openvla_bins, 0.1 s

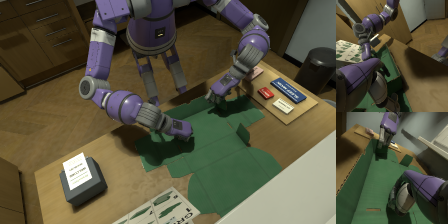R 58 102 810, 9 56 82, 100 -6 -7, 0, tips 18 43 106, 19 52 107, 6 45 63, -10 43 56. L 215 -54 857, 9 60 79, 89 -41 20, 33, tips 15 -14 109, 15 -80 110, 6 -44 74, -10 -40 66. Base. Camera 722, -9 -60 -79

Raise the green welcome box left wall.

128 128 128 128 128 128 0 128 128 128 128 128 128 128 128 128 128 128 128 128 128 128 128 128 128 77 129 124 126 129 132 125 128 128 128 128 128 128 128 128 128
